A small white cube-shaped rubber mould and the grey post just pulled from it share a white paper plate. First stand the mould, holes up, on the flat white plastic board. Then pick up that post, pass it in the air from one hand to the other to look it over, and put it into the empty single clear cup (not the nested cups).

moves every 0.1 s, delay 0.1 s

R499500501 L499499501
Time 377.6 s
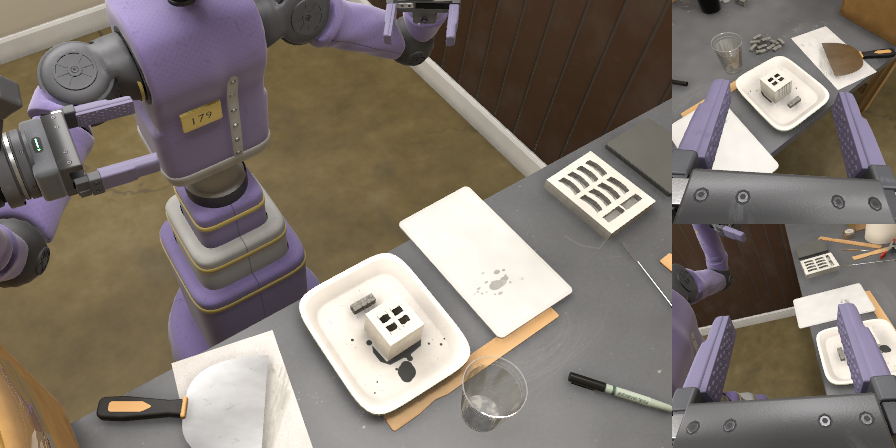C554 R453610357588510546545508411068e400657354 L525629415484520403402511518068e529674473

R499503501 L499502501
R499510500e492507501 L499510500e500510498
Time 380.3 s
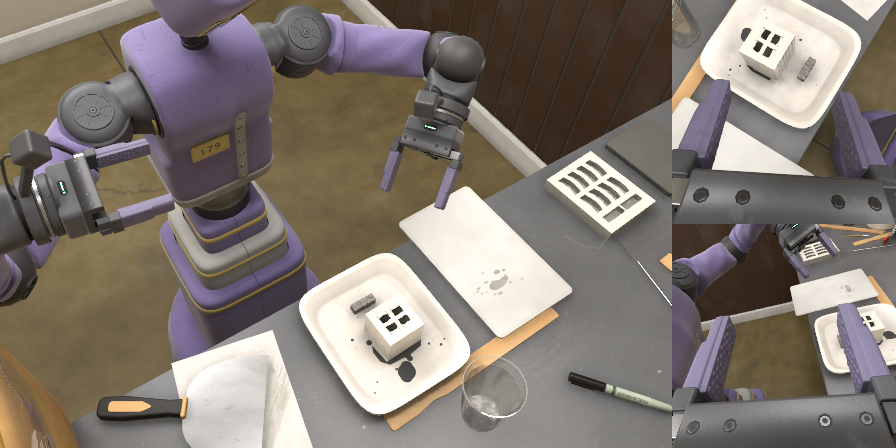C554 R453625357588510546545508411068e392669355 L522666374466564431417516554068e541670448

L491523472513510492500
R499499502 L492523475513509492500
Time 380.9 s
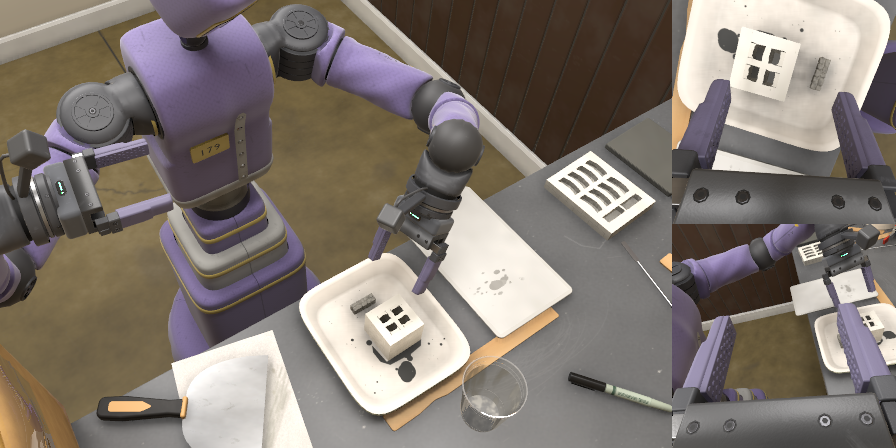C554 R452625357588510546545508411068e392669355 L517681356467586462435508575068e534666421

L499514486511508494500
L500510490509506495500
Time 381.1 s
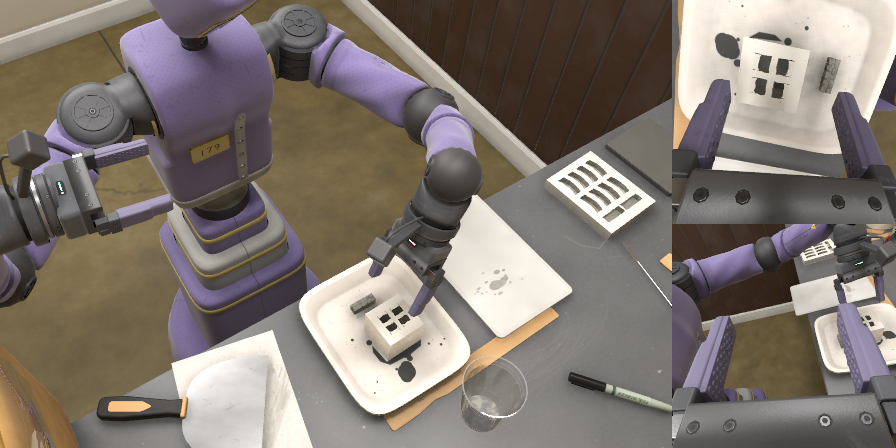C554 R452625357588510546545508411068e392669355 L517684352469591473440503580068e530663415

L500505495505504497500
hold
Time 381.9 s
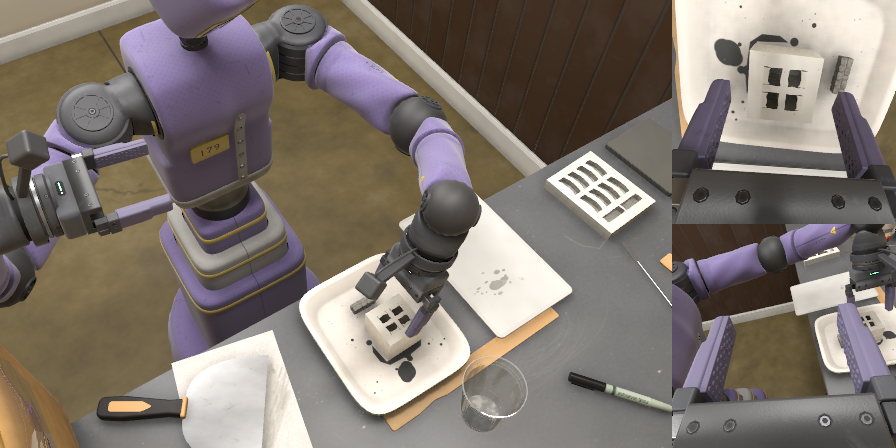C554 R452625357588510546545508411068e392669355 L517689350471594481444500583068e527664412

L500531504
L500527502
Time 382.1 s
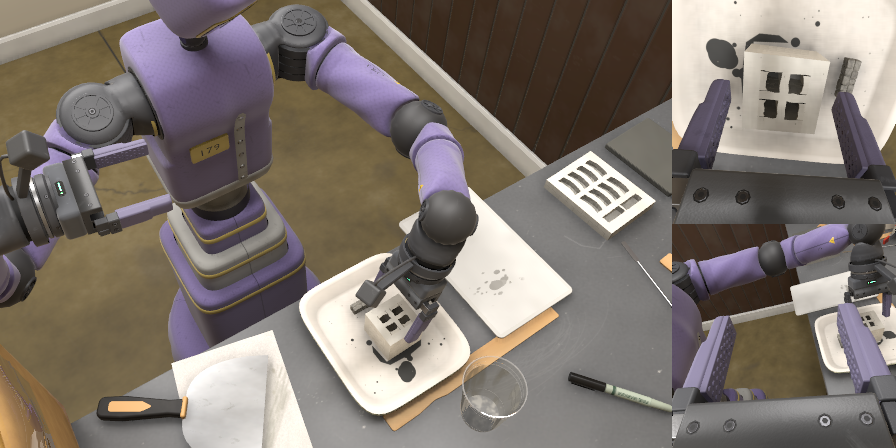C554 R452625357588510546545508411068e392669355 L517696350471594481444500583068e528668414

L500519502
L500510502
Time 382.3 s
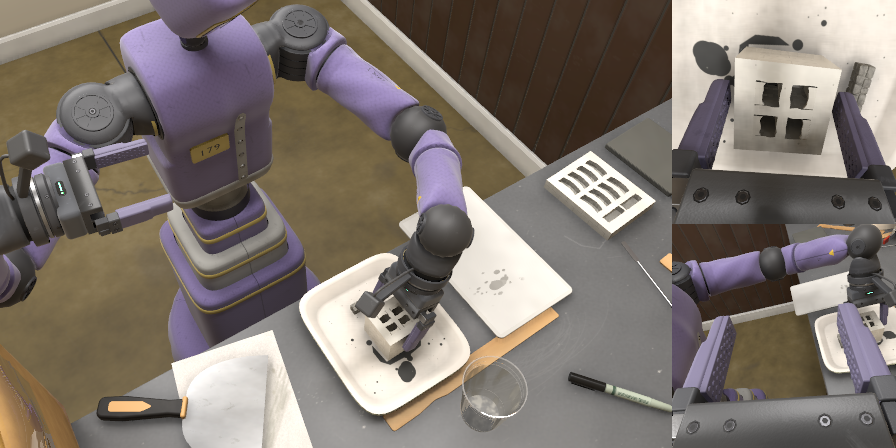C554 R452625357588510546545508411068e392669355 L517701350471594481444500583068e528670414

hold
hold
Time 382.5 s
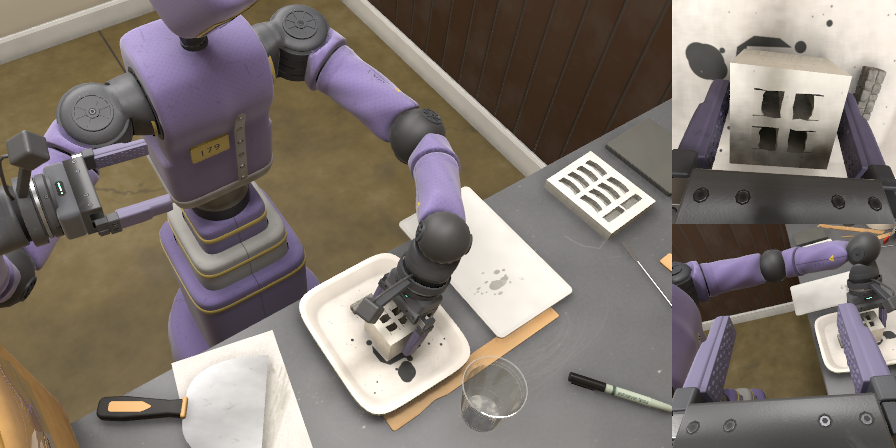C554 R452625357588510546545508411068e392669355 L517703350471594481444500583068e528671415

L499499502500500500494
hold
hold
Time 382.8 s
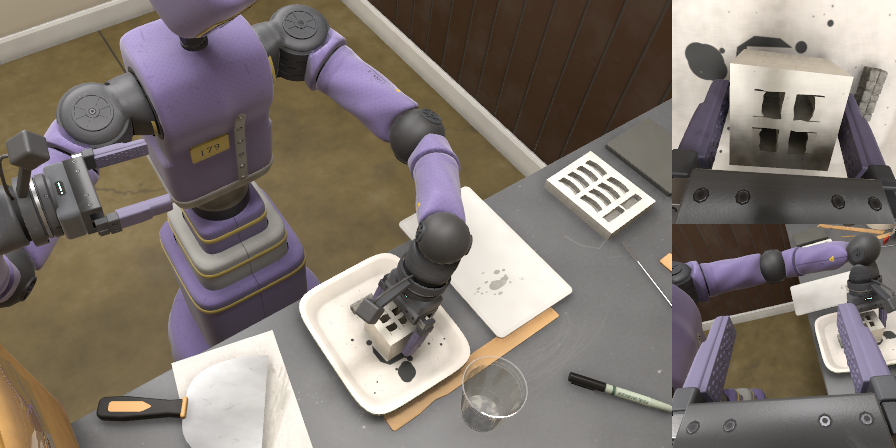C554 R452625357588510546545508411068e392669355 L517703350471594481444500583068e528671414

L500499502499500500494
hold
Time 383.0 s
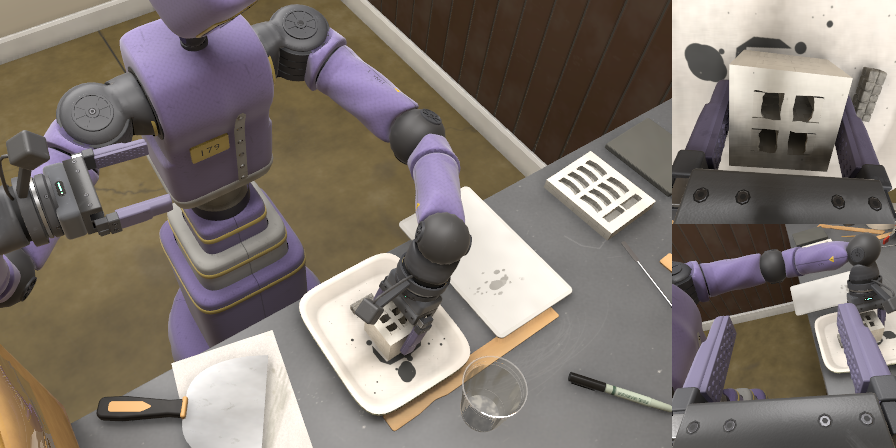C554 R452625357588510546545508411068e392669355 L517703350471594481444500583058e528671415

L500499502500500500494
hold
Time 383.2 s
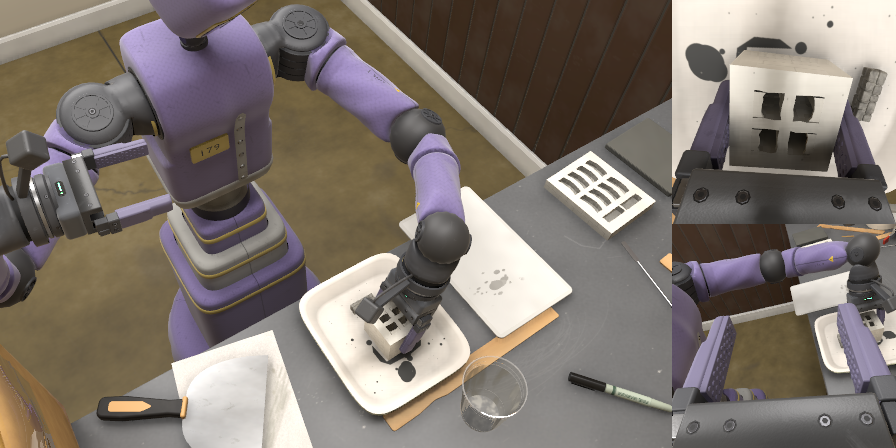C554 R452625357588510546545508411068e392669355 L517703350471594480444500583058e528671415

hold
hold
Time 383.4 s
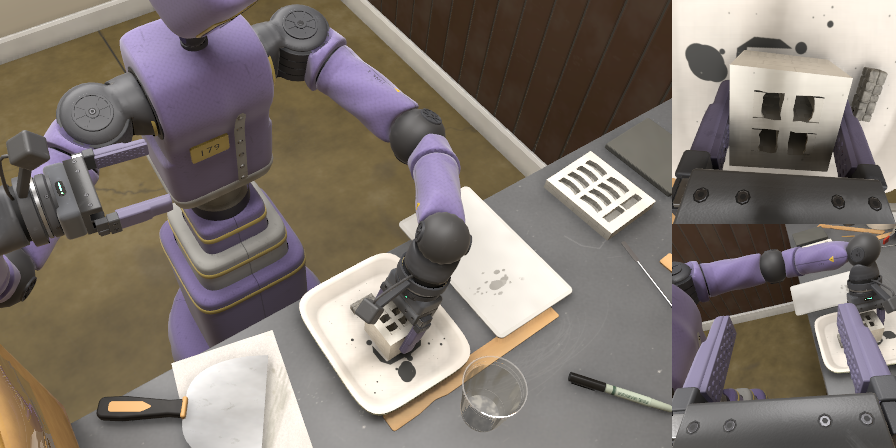C554 R452625357588510546545508411068e392669355 L517703350471594481444500583058e528671415

L500492502
L500483502
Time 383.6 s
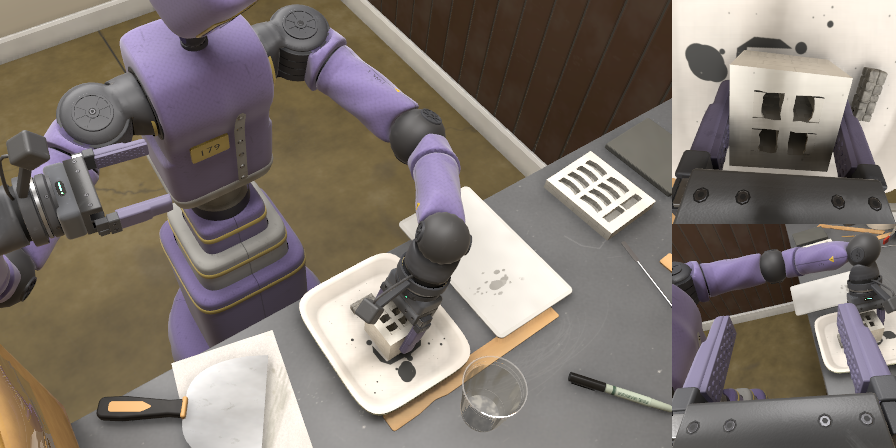C554 R452625357588510546545508411068e392669355 L517702350471594481444500583058e528670414

L499478502
L499477502
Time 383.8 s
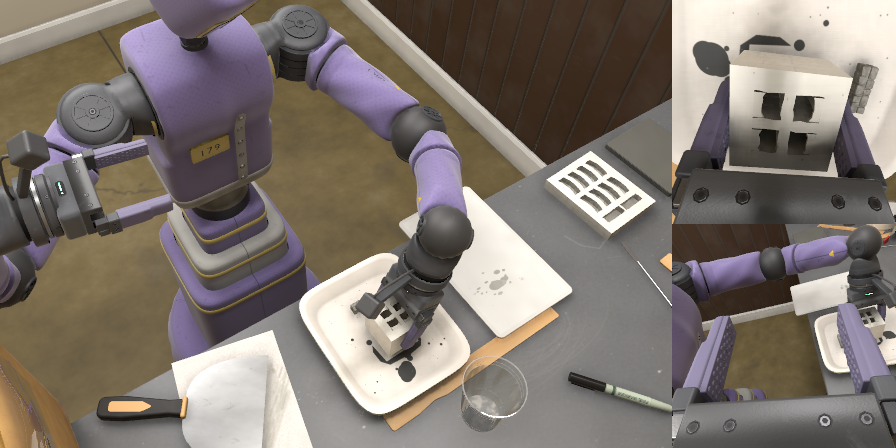C554 R452625357588510546545508411068e392669355 L517697350471594481444500583058e528668414

L500484502
hold
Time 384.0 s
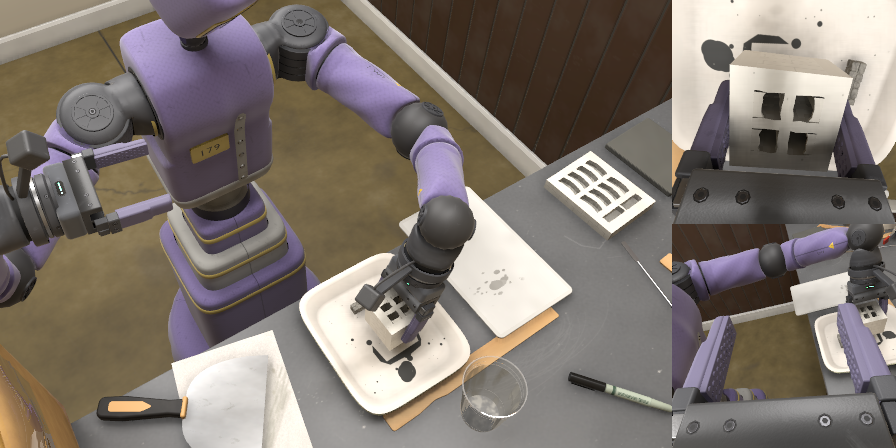C554 R452625357588510546545508411068e392669355 L517694350471594481444500583058e528666413

L500498502
hold
hold
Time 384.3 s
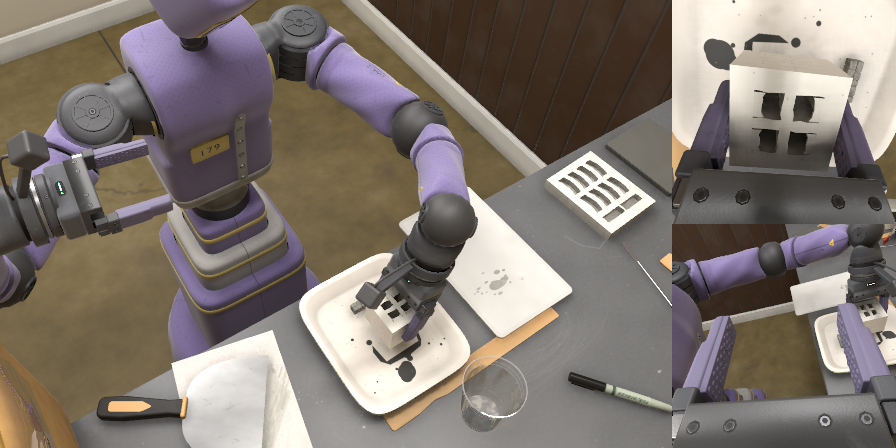C554 R452625357588510546545508411068e392669355 L517693350471594481444500583058e528666413

hold
L500499503
L500499504
L500499504
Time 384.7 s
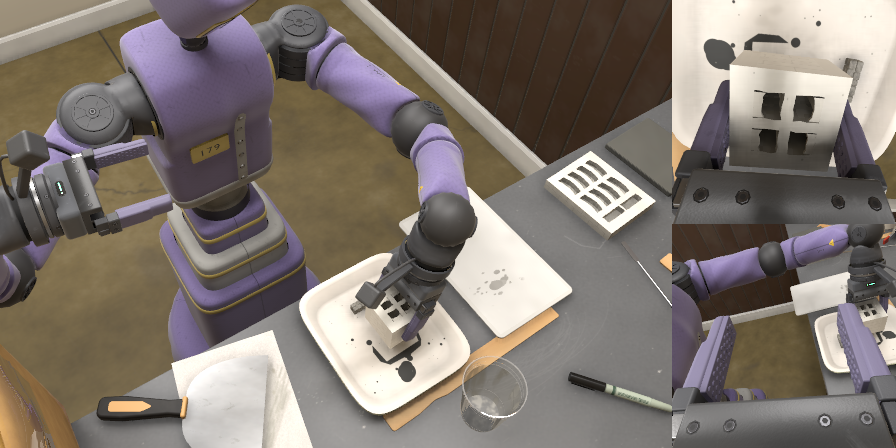C554 R452625357588510546545508411068e392669355 L517693350471594481444500583058e528666413

hold
hold
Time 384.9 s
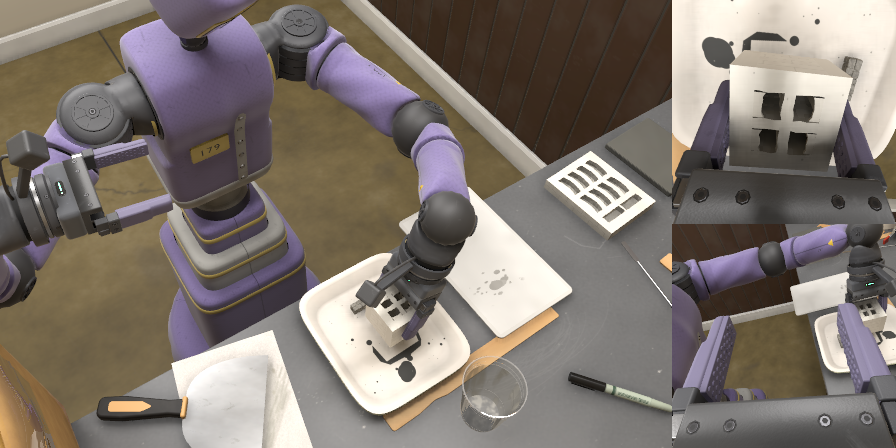C554 R452625357588510546545508411068e392669355 L517693351471594481444500583058e528666414

L507497509500498500500
L516495517500496500500
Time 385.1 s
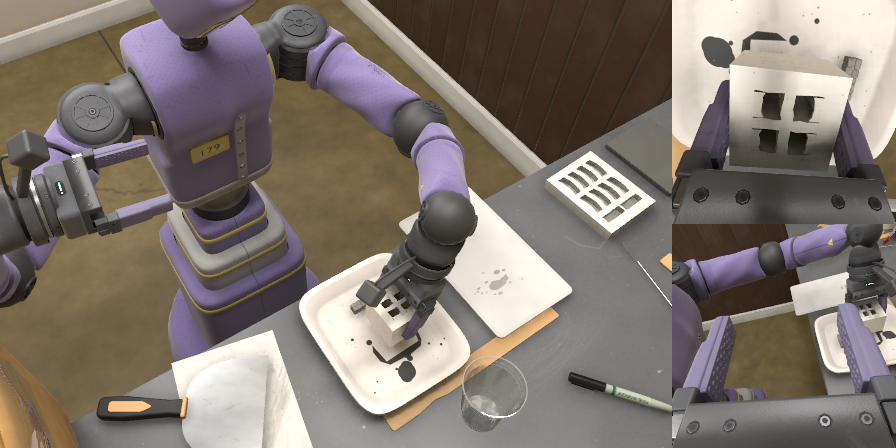C554 R452625357588510546545508411068e392669355 L518693351471594481444500583058e529666415

L526495525500493500500
L534496530500490500500
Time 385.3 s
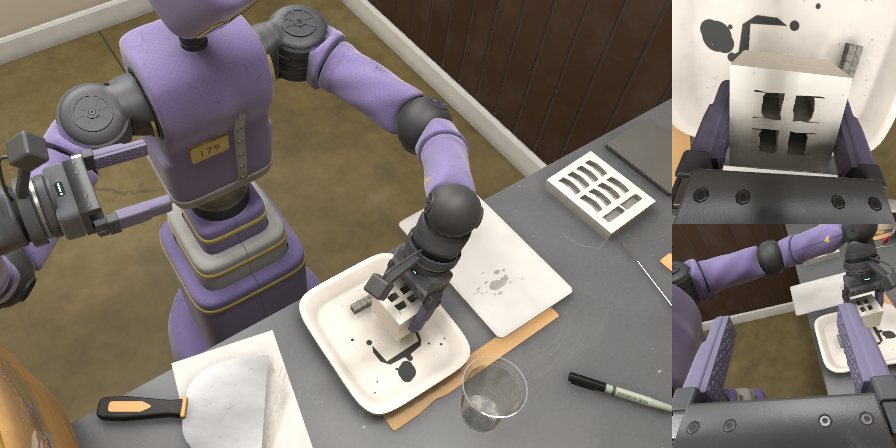C554 R452625357588510546545508411068e392669355 L521692354472594480442500581058e531666417

L538497533500487500500
L540498534500485500500
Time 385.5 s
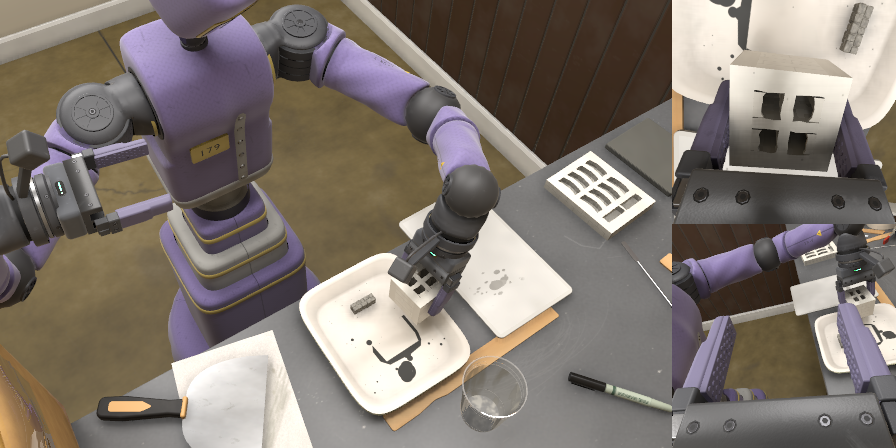C554 R452625357588510546545508411068e392669355 L530692362474594477434500575058e537667427

L540499535500485500500
L539501534500485500500
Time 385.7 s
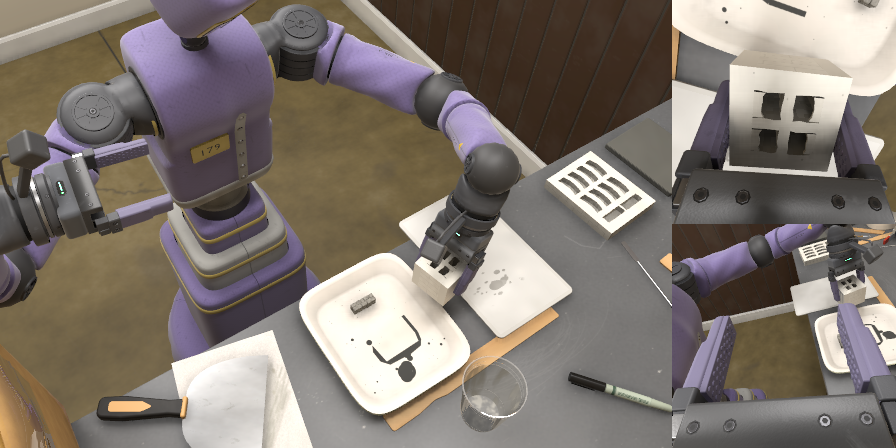C554 R452625357588510546545508411068e392669355 L539691369477594474426500567058e540667435

L535510530501487500500
L529520525501489500500
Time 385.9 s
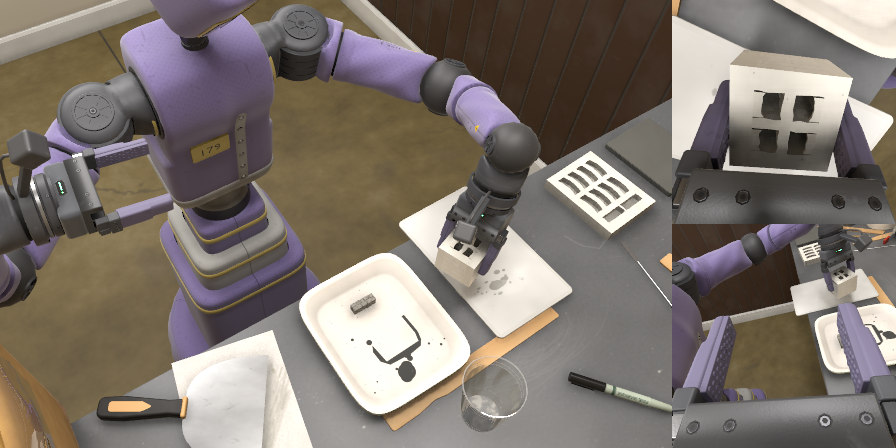C554 R452625357588510546545508411068e392669355 L547692376480594471419500558058e541667442

L518523516500493499500
L507521507
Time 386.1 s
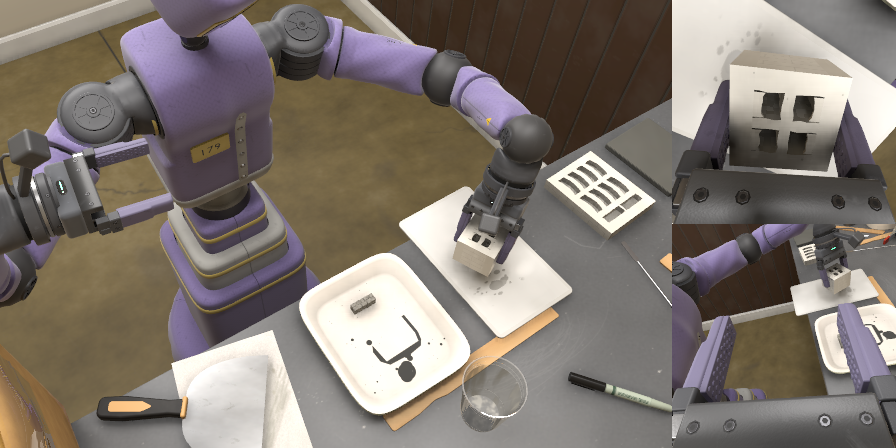C554 R453625357588510546545508411068e392669355 L553697381482594470415500552058e541669446

L501516503
L499511501500500500510
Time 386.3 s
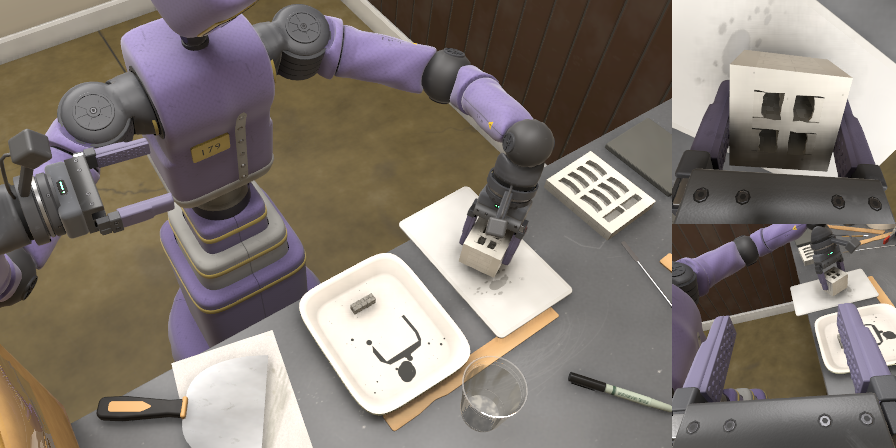C554 R453625357588510546545508411068e392669355 L554702381483594470414500551058e541670447

L498505501
hold
